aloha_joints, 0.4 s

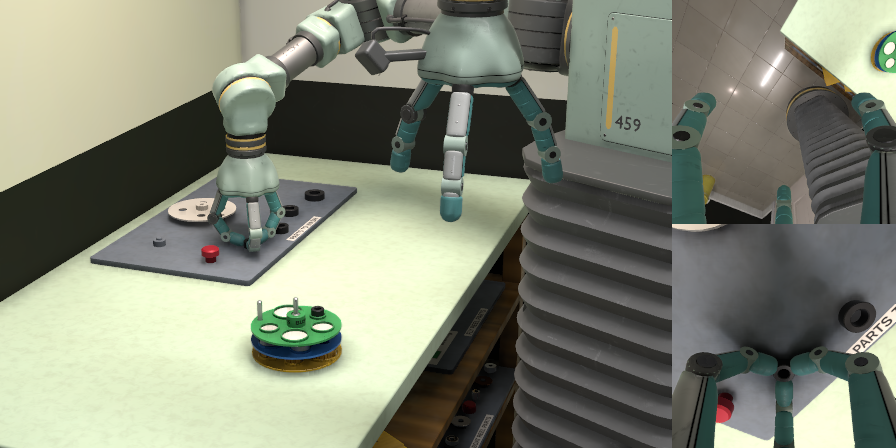R joints 97 102 -117 105 -121 84 41, 259 -588 810, 0 0 -100, -49 87 0, 16, tips 0 -16 131, 14 8 132, -14 8 132. L joints 118 14 -99 78 -102 116 -66, 517 44 1122, 0 0 -100, 0 -100 0, 142, tips 0 82 147, 71 -41 147, -71 -41 147. Torso joints 337. Base. Camera 1269 656 1430, -65 -68 -34, -72 69 -1
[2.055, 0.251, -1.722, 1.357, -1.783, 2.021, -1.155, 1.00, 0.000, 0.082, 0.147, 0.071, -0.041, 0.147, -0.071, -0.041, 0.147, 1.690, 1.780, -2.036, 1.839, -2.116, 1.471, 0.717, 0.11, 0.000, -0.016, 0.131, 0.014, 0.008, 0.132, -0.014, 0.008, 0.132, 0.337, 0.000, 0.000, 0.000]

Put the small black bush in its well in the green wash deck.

[2.055, 0.252, -1.722, 1.358, -1.783, 2.021, -1.156, 1.00, 0.000, 0.082, 0.147, 0.071, -0.041, 0.147, -0.071, -0.041, 0.147, 1.689, 1.711, -1.963, 1.946, -2.157, 1.573, 0.808, 0.00, 0.000, -0.012, 0.130, 0.009, 0.005, 0.129, -0.010, 0.005, 0.130, 0.337, 0.000, 0.000, 0.001]
